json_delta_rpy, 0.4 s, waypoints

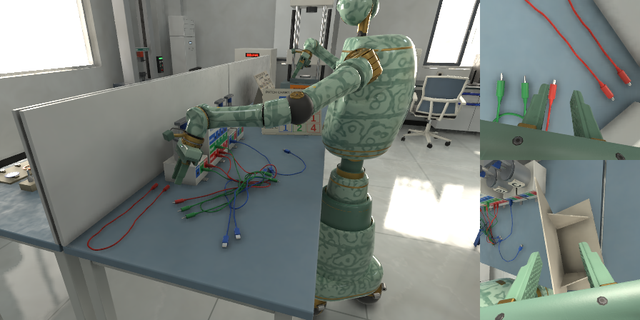R 353 -458 314, 35 55 -75, 26 -83 -49, 50. L 576 596 91, 33 27 -91, 67 -74 2, 30. Base. Camera 148 1288 499, 27 -87 -40, -95 -30 1

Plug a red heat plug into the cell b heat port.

{"right": {"position": {"x": -0.2, "y": -0.6, "z": -0.3}, "rotation": {"roll": 0.3, "pitch": 0.1, "yaw": 0.0}}, "left": {"position": {"x": 0.0, "y": 0.0, "z": -6.0}, "grip": 0.22}}
